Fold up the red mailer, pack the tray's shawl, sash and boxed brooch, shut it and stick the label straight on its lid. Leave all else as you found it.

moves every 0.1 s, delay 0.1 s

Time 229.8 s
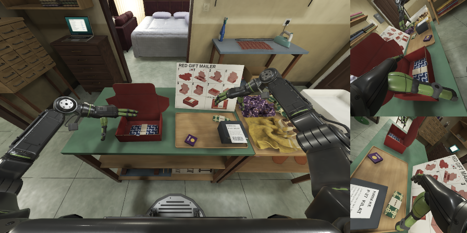C549 R574617367500600499405500532096t515476616i521617617m504618618r488619614l472615594e605576289 L427624340514599506409515462096t594522584i527359600m504349604r490460566l479461559e378589260 E500549

L498513487494502514500t508498490i500496495
L502521491496501509500t508497489i500496494
L507530496t508498487
L510534498t507497486
L509532499t507496487
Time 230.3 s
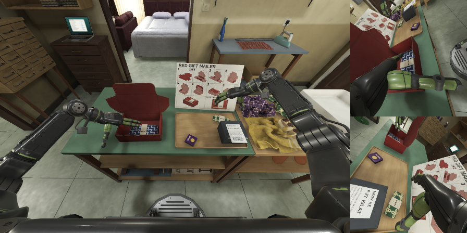C549 R574617368500600500405500532096t515476616i521617617m504618618r488619614l472615594e605576289 L427636335497600498407496464096t608515568i527356597m504346602r490460566l479461559e380592261 E500549

L506524498t506496488
L503516499t505496491
L501512499t505495487
L501511499t505495485
Lt504496485
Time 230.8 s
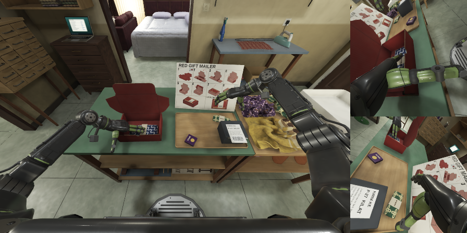C549 R574617367500600500405500532096t515476616i521617617m504618618r488619614l472615594e605576289 L430647335497600498407496464096t618506550i527356597m504346602r490460566l479461559e382596260 E500549

L500501499t503495485
hold
Lt501499493
hold
L500500499
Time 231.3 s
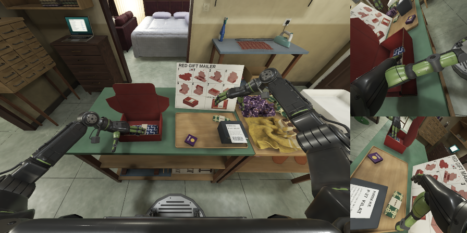C549 R574617367500600500405500532096t515476616i521617617m504618618r488619614l472615594e605576289 L430648335497600499407497464096t622497533i527356597m504346602r490460566l479461559e382596260 E500549

L500501499
L500502499
hold
L500501499
L500501500
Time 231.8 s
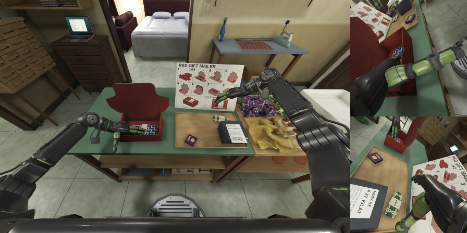C549 R574617367500600500405500532096t515476616i521617617m504618618r488619614l472615594e605576289 L430649335497600499407497464096t623495534i527356597m504346602r490460566l479461559e382596260 E500549

L500502502
L500501504m501501500
L500501505m500500499
L500501506m498501500
L500500507m495502502
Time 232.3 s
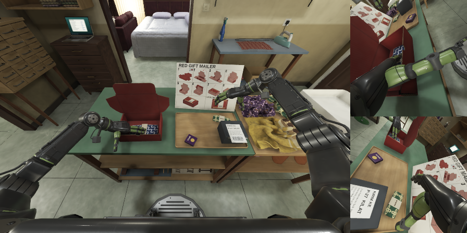C549 R574617368500600500405500532096t515476616i521617617m504618618r488619614l472615594e605576290 L430650337498600499407497464096t623496534i527356597m507345600r490460566l479461559e384597262 E500549

L500500506m493503505
L500501506m493505506
L499501506m495505506
L499501506m496508508
L499501505m498508509
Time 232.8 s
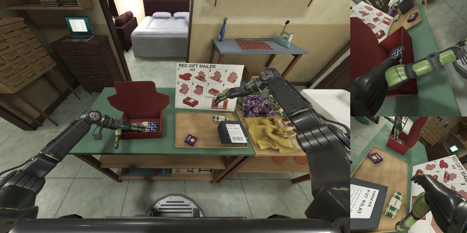C549 R574617368500600500405500532096t515476616i521617617m504618618r488619614l472615594e605576290 L430650341498600499407498464096t623496534i527356597m502346601r490460566l479461559e386598265 E500549

L499501503m500508509
Lm500508508
Lm499503503
Lm498499498
R496499498500501500500t500502502i500495504m500494504r500494504l500495504 Lm497498497
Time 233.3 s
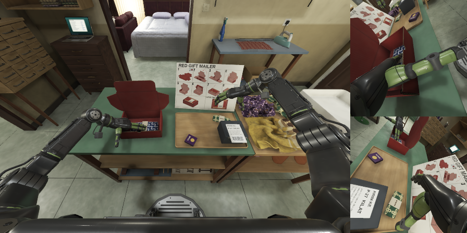C549 R574617368500600500405500532096t515476616i521617617m504618618r488619614l472615594e605576290 L430650342498600499407498464096t623496534i527356597m506347602r490460566l479461559e386598265 E500549

R480498491500506500500t501511507i500489507m500488507r500488507l500489508 Lm495499498
R463498482500512500500i500488507m500488506r500488506l500490508 Lm495501500
R454498477500515500500t500509505i500485505m500488504r500488504l500490507 Lm495503504
R452498477500515500500t500514503i500487502m500488501r500490501l500492505 Lm496506507
R452498478500515500500t500512502i500490501m500487500r500487500l500493504 Lm498506507
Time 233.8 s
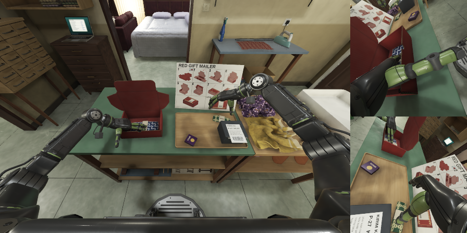C549 R555616360500600500414500551094t515490624i520598626m504601625r488602622l472601604e609580283 L430650342498600499407497464096t623496533i527356597m503345600r490460566l479461559e386598266 E500549

R452498479500515500500t500511501i501489500m500488500r500488500l501493503 Lm500507509
R452498479500515501500t500511500i501488500m500488500r500487500l501490504 L499501500m501506508
R451497478500516501500t500511500i500489500m500488500r500487500l500491503 Lm502507508
R450499480500517500500t500510500i500489500m500488500r500488500l500491502 Lm502503504
R450500483499518500500t500510500i500495500m500495500r500495500l500490500 Lm501498497
